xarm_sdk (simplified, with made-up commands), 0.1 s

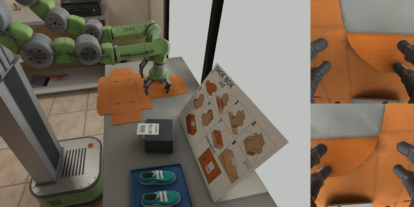R 631 -77 40, -7 13 -99, -100 -2 7, 93, tips 18 -55 146, 18 55 147, -18 55 147, -18 -56 147. L 629 88 41, -6 -14 -99, 100 0 -7, 94, tips 18 55 146, 18 -55 147, -18 -55 147, -18 55 147. Base. Camera 483 -938 658, 12 77 -63, 98 -18 -2
right.set_servo_cartesian([631.5, -77.5, 39.8, 176.2, 7.7, -89.6])
right.set_gripper_position(630)
right.move_thumb(18.4, -54.8, 146.3)
right.move_index(18.4, 54.7, 146.7)
right.move_middle(-18.4, 54.7, 146.7)
right.move_ring(-18.4, -55.6, 147.2)
left.set_servo_cartesian([629.4, 88.1, 40.7, -176.2, 7.8, 90.8])
left.set_gripper_position(632)
left.move_thumb(18.4, 55.0, 146.5)
left.move_index(18.4, -54.7, 146.6)
left.move_middle(-18.4, -54.7, 146.6)
left.move_ring(-18.4, 55.3, 146.9)
base.move(0.0, 0.0, 0.0)

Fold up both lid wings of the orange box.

right.set_servo_cartesian([631.4, -67.3, 23.6, 176.6, 0.9, -89.5])
right.set_gripper_position(631)
right.move_index(18.4, 54.6, 146.6)
right.move_middle(-18.4, 54.6, 146.6)
right.move_ring(-18.4, -54.1, 147.3)
left.set_servo_cartesian([630.1, 78.1, 25.4, -176.5, 1.1, 90.8])
left.set_gripper_position(633)
left.move_thumb(18.4, 54.8, 146.1)
left.move_index(18.4, -55.0, 146.6)
left.move_middle(-18.4, -55.0, 146.6)
left.move_ring(-18.4, 53.4, 146.9)
base.move(-0.1, 0.0, 0.0)
